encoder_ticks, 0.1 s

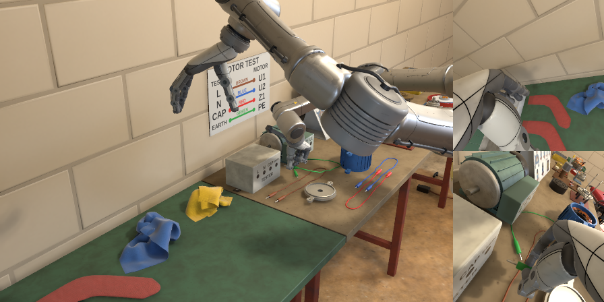R joints 76 34 -83 69 -117 100 -28, 668 -175 71, 14 4 -99, -12 -99 -6, 0, tips 18 42 122, 19 62 123, 7 49 68, -11 46 60. L joints 93 89 -60 87 -100 91 -135, 611 454 512, 0 0 -100, -89 -46 0, 104, tips 9 10 133, 25 -112 135, 6 -113 135, -11 -113 131. Torso joints 814. Camera 64 1250 833, 48 -77 -41, -85 -52 -2
2907,2429,1108,2838,719,3183,1724,0,18,42,122,19,62,123,7,49,68,-11,46,60,3104,3066,1360,3042,905,3082,509,104,9,10,133,25,-112,135,6,-113,135,-11,-113,131,814

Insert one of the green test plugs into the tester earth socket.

2900,2404,1119,2758,723,3163,1718,0,22,74,103,26,31,101,7,48,68,-11,46,60,3104,3066,1360,3043,905,3082,509,104,9,10,133,25,-112,135,6,-113,135,-11,-113,131,814
